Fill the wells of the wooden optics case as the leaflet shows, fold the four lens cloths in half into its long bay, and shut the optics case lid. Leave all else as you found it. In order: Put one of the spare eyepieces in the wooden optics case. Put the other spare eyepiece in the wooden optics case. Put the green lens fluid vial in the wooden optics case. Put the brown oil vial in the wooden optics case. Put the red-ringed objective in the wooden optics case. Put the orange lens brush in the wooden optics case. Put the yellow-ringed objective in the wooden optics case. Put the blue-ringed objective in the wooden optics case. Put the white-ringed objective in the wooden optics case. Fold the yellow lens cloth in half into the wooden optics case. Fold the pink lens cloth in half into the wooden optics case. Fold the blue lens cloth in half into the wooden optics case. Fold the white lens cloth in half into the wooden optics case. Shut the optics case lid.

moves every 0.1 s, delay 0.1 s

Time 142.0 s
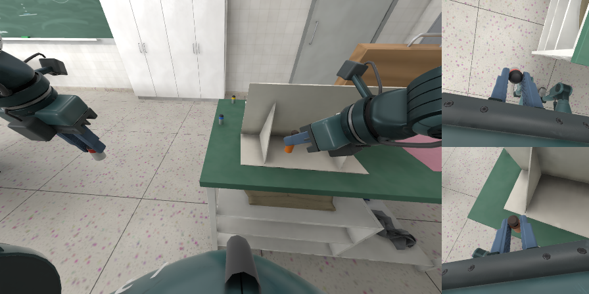C540 R541555318470571564590500543017e623511248 L427557312502597526600500492022e368528257 E506540

B499523500
B499521500
B499519500
B500517500
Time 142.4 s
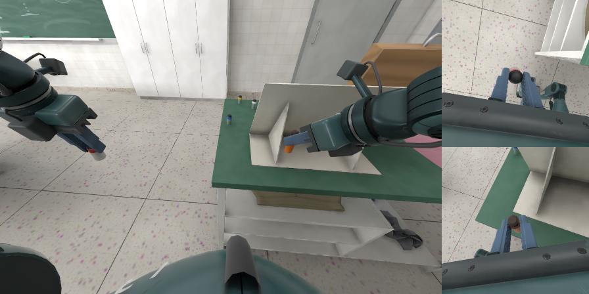C540 R541555318470571564590500543017e624511248 L427557312502597526600500492022e368528257 E506540

B500516500
B500514500
B499512500
B499510501
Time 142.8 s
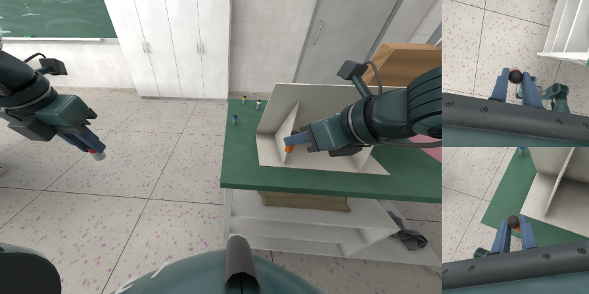C540 R541555318470571564590500543017e624511248 L427557312502596526600500492022e368528257 E506540

B499508500
B500507500
B500505500
hold
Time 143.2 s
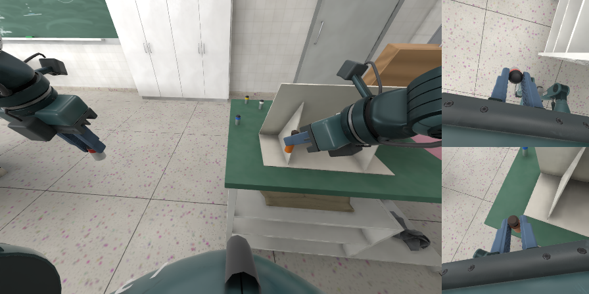C540 R541555318470571564590500543017e623511248 L427557312502596526600500492022e368528257 E506540

hold
B500501499
B500503498
B500504497
